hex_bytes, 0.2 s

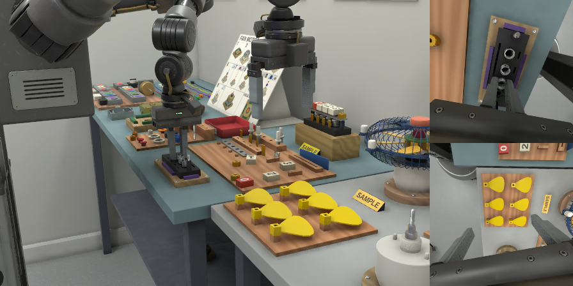R 116 201 901, 0 100 0, 81 0 58, 110. L -102 377 1201, -1 100 1, -93 -1 -36, 16. Base. Camera 1274, -1 28 96, 100 3 0

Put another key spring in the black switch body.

800800800800800800000800800800800800800B89800800800
